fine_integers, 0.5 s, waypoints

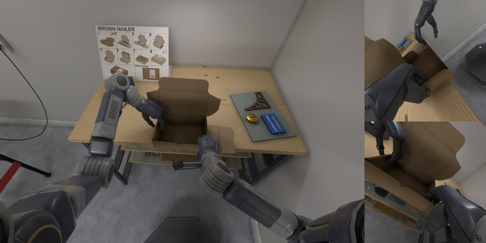R 397 -74 900, 23 4 -97, 97 -10 23, 52, tips 15 14 124, 21 81 125, 4 81 125, -12 81 122, -28 83 109. L 524 123 912, 0 0 -100, 14 99 0, 21, tips 15 -40 123, 21 -78 125, 4 -73 125, -12 -72 122, -27 -91 109. Base. Head 0 52. Camera 109 0 1473, 61 0 -79, 0 -100 0
39710,-7441,90037,22207,20152,3081,5231,1487,1352,12434,2095,8077,12514,394,8089,12522,-1216,8144,12160,-2763,8289,10938,52389,12312,91233,2222,31335,7,2091,1510,-3959,12343,2129,-7751,12526,358,-7349,12529,-1229,-7232,12197,-2690,-9082,10857,0,0,0,-4,9063

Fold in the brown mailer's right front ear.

39706,-7446,90041,22205,20151,3082,5201,1500,1283,12435,2090,8051,12512,394,8022,12519,-1218,8125,12158,-2758,8273,10940,51207,9792,95749,-1157,31376,14,6909,1512,-660,12401,2134,-9221,12549,353,-8752,12541,-1231,-8847,12139,-2824,-10420,10253,17,5,1,-11,9059
